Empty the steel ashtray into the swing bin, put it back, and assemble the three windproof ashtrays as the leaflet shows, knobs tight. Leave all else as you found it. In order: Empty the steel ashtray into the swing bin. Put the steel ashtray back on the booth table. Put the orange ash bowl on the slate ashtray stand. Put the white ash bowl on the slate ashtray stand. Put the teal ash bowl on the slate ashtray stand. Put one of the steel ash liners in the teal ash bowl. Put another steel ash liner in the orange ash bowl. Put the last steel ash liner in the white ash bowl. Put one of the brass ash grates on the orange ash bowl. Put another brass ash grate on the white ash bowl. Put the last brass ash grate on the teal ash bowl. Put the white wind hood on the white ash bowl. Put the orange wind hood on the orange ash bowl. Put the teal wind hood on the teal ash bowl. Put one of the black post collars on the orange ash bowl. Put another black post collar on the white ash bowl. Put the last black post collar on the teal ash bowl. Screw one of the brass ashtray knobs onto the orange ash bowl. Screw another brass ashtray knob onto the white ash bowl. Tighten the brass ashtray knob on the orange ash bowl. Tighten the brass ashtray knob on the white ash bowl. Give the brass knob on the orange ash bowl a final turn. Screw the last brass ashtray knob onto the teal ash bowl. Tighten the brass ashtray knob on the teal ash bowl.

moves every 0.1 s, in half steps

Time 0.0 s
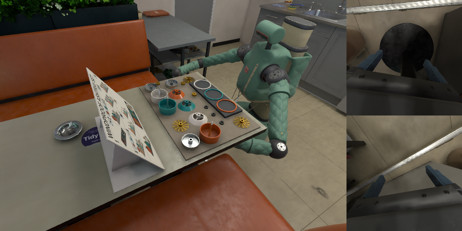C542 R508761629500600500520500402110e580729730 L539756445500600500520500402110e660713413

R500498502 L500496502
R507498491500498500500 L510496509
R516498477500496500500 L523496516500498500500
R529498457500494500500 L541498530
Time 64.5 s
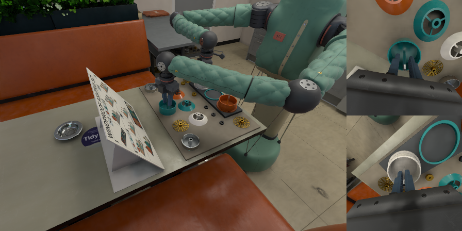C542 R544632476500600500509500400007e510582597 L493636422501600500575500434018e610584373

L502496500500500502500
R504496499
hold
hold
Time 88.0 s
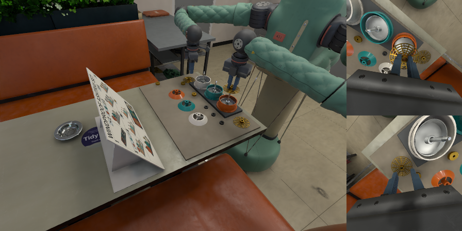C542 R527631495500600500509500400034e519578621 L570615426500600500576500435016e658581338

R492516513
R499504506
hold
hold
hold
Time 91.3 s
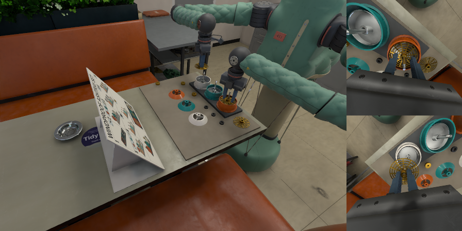C542 R540613481500600500509500400016e510572601 L570631426501600500576500435034e659589339

R530506475 L504428501
R518508487 L509420492e499458494
L515426479
L527474455
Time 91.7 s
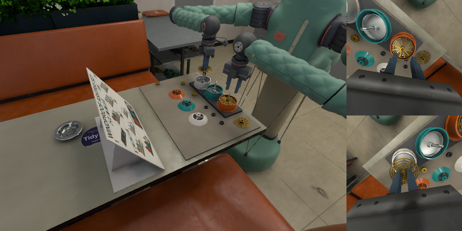C542 R545615476500600500509500400016e509573596 L571616424500600500576500435034e660580337

L538528433
L544558420
L542562424
L536556437
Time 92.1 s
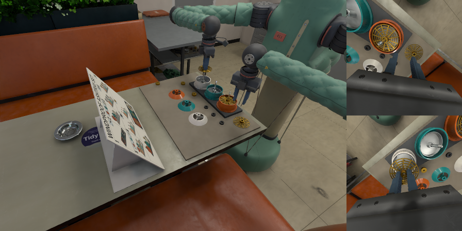C542 R545615476500600500509500400016e509573595 L578625409500600500576500435034e677584332

L528544451
L522534464
L518524473
L510512484
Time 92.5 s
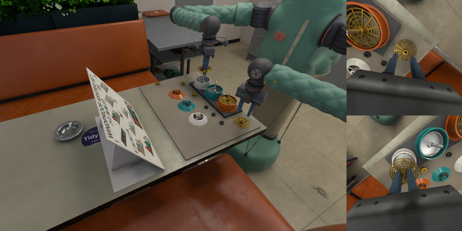C542 R545615476500600500509500400016e509573596 L582632401500600500576500435034e687588331

hold
hold
L502498502
L502498502e496494499
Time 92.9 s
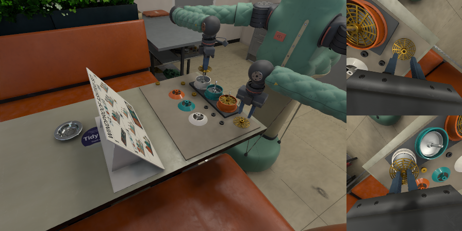C542 R545615476500600500509500400016e509574596 L583634400500600500576500435034e688588331

Le492498501
hold
hold
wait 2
R502510500 L502528502
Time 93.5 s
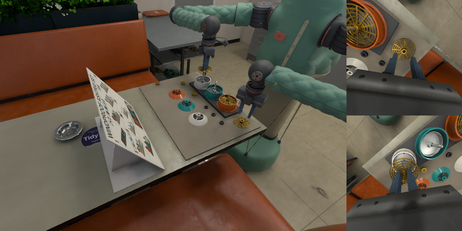C542 R545615476500600500509500400016e509574596 L583633400500600500576500435034e688587331

R500524500 L503554504
R500530502 L503560504
R500526502 L500540500500502502500
R502524502 L502520502
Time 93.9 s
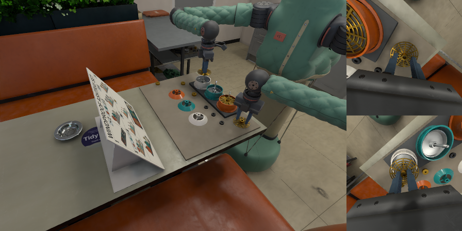C542 R544620476500600500509500400016e509576596 L583644400500600500576500435034e688592331

R504524501 L504508501
R504516501 L502502502
hold
hold
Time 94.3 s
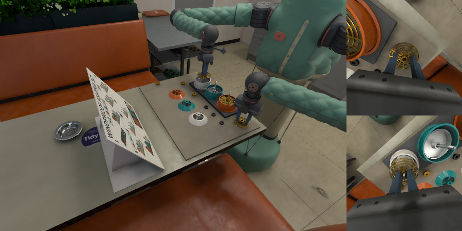C542 R545624476500600500509500400016e510578596 L583646400500600500576500434034e689593331

L502498502500500500466
hold
hold
hold
hold
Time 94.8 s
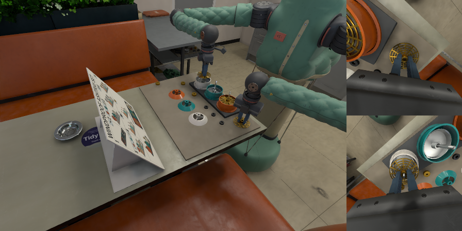C542 R545624476500600500509500400016e510578596 L583646400500600500576500434016e689593331

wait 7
R502522500
R502544500
R502548502
R502530502500500500518e501512494
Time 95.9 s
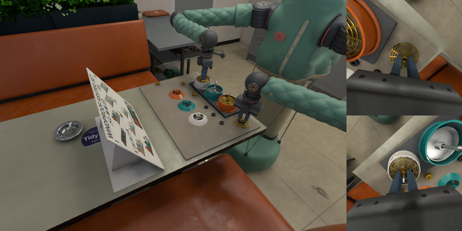C542 R545631476500600500509500400016e510582597 L583646400500600500576500435016e689593331

R502512502
hold
R502498502
R502496500
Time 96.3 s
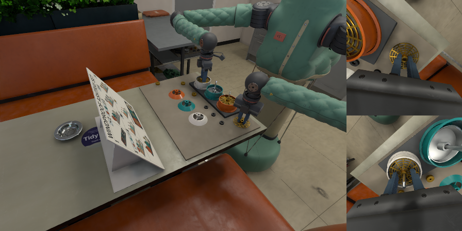C542 R545633476500600500509500400034e510582597 L583646400500600500576500434016e689593331

R502480500
R502462500
R502440500
R502426498
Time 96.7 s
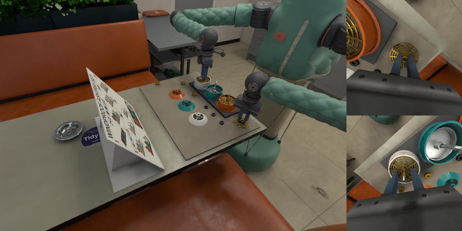C542 R545629476500600500509500400034e510579596 L583646400500600500576500434016e689593331

R500418486
R497422468500500500503e488468453
R492458437e484482426 Le492498501
R487494407e484500403
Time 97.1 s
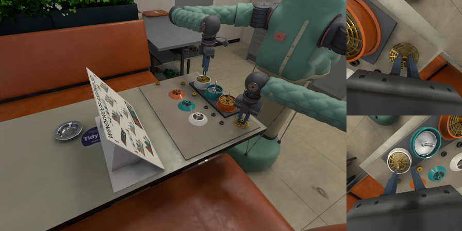C542 R544613471500600500509500400037e507573588 L583646400500600500576500434016e689593331

R484518393
R484524391 L500496500
R484526393 L500482500
R484526393498502502500 L500462502
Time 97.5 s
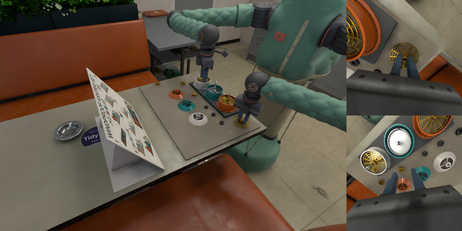C542 R539618446501600501509501400037e505576567 L583645400500600500576500434016e688592331

R485526395 L501434504
R485528397 L500414510
R483530397e512514401 L490406524
R483532397 L480406540
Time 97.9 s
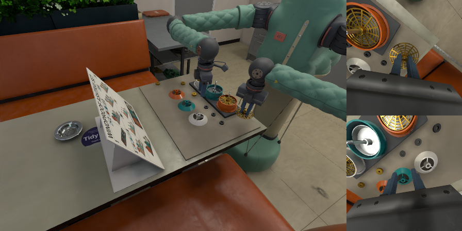C542 R535624424500600501508501400037e506578546 L582629402500600500576501434016e685586331

R484526414 L469422558e425470510
R486522429 L461436573
R490516449498502500500 L457452584
R494512463 L456466590
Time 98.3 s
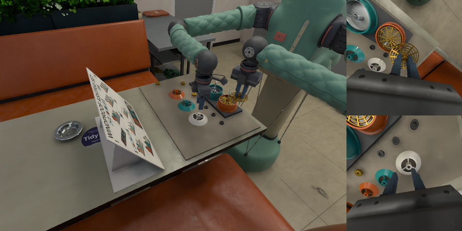C542 R532629408500600501508501400037e508580533 L575616415500600500576500434016e669580334

R496504478 L454476593
L454486593
L453494593e404500542
L452500591
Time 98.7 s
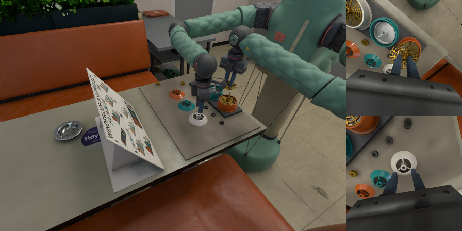C542 R531630405500600500507500400037e509581530 L566613434500600500576500435016e648579343

L460502578
L468504564
L476504551
L484504537
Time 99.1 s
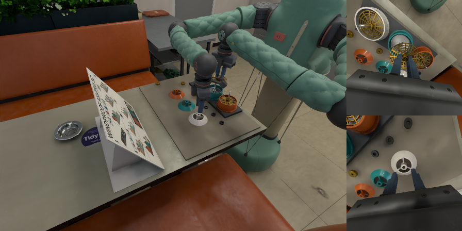C542 R531630406500600500507500400037e509581530 L559615448500600500576500434016e634580351

L491500522
hold
hold
hold
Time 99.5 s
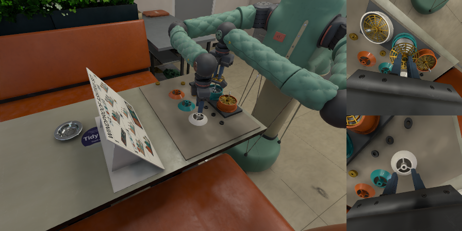C542 R531630406500600500507500400037e509581530 L557615451500600500576500434016e632580353

hold
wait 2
R504528501 L502510500
R506554501 L502522500500498500500
R506558501e507532493 L502528500
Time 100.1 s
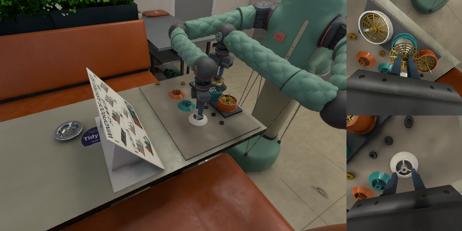C542 R531636406500600500507500400037e509584530 L557618451500600500576500435016e632582353

R502536502 L500524502
R502520502 L502526502
R502510502 L502526502
L502514502
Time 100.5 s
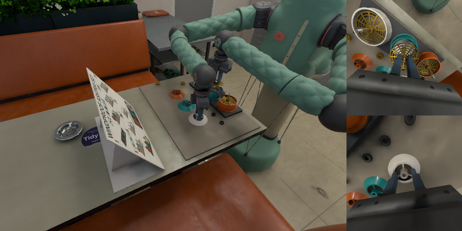C542 R531642406500600500507500400037e510586530 L557624451500600500576500435016e633585353

hold
hold
R502496502500500500463
hold
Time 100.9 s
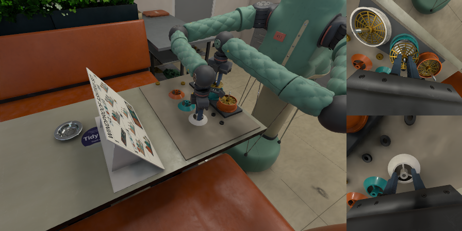C542 R531642406500600500507500400031e510586530 L557624451500600500576500435016e633585353

hold
hold
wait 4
L502522502
L502546502
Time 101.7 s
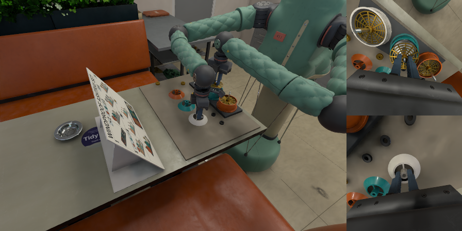C542 R531642406500600500507500400018e510586530 L557624451500600500576500435016e633586353

L502548500
R502498500 L502528500500500500518
L502512502
hold
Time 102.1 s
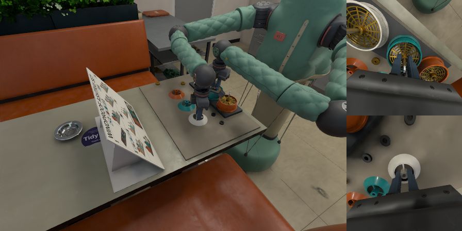C542 R531642406500600500507500400018e510586530 L557633451500600500576500435026e634591353

L502498502
L502496502
L502484502
R502494502 L502466502
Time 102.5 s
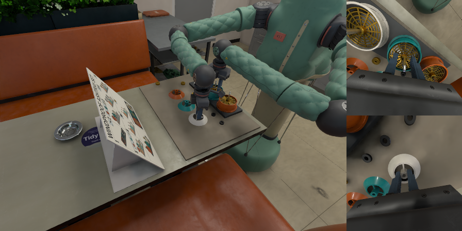C542 R531642406500600500507500400018e510586530 L557632451500600500576500435034e634590353

R503480504 L502446500e495472497
R504464510 L504430499
R508450533 L513416494
R512444563 L527412490e514452484
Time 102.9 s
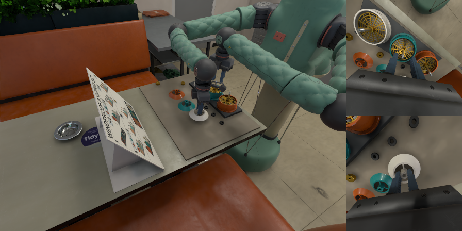C542 R532635410500600500507500400018e509584533 L559617450500600500576500435034e633583352

R514442587 L545416476e536422470
R518446594 L564434467e555428463
R518450598 L578458457e576460455
R518454598 L588482453
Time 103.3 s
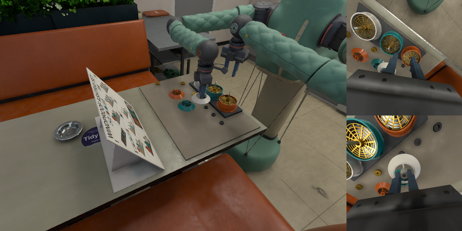C542 R536625429500600499507499400018e506580549 L572606443500600500576500435034e643569344

R518454598e491480583 L589500449
R519458600 L587512451
R519460600 L574516459
R519462600 L560516470
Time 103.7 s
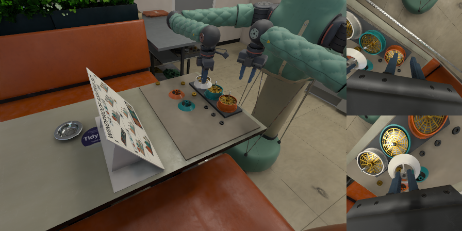C542 R539617447500600500507500400018e505575568 L586608434500600500576501435034e662571336

R517462605 L545516476
R517466605 L536514482
R515474589 L519506491
R512484571
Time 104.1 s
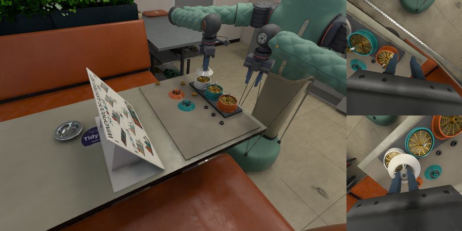C542 R543610469500600500507500400018e507573587 L593611430500600500576500435034e671573333

R509496553
R508504539e507500531 L502500500
R508504521
R506500509
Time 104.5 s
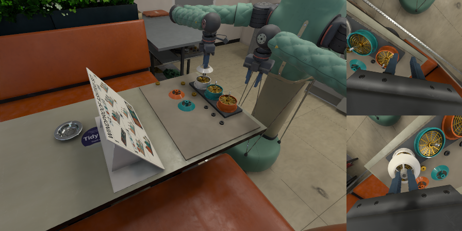C542 R545611476500600500507500400018e509572595 L593611430500600500576500435034e671573333

hold
hold
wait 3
R502510500
R502522500
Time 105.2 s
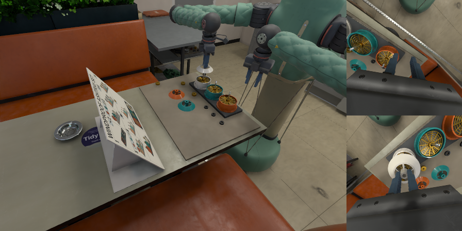C542 R545612476500600500507500400018e509572595 L593611430500600500576500435034e671573333

R502530500
R502528500
R502528500
R504526501
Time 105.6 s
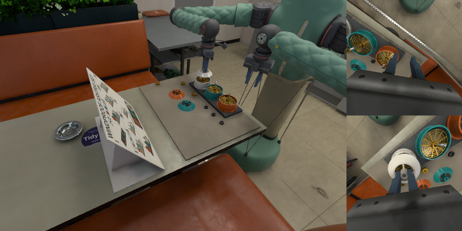C542 R544619476500600500507500400018e509576596 L593611430500600500576500435034e671573333

R504518501
hold
hold
hold
R502512500
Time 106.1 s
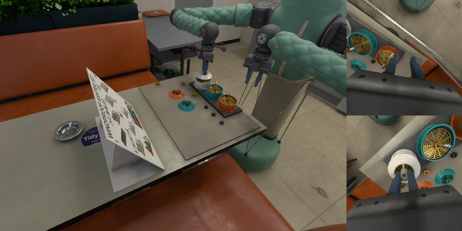C542 R545621476500600500507500400018e509577596 L593611430500600500576500435034e671573333

R502526500
R502528500
R502520500500500500519 L500498500
R504510499 L487500504
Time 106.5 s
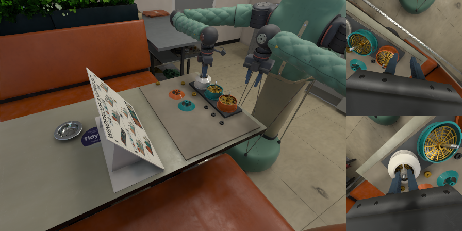C542 R545626476500600500507500400018e510580596 L593611430500600500576500435034e671573333

L469504509
L448508517
R500496502 L432512519
R500482502 L417516526e420508531
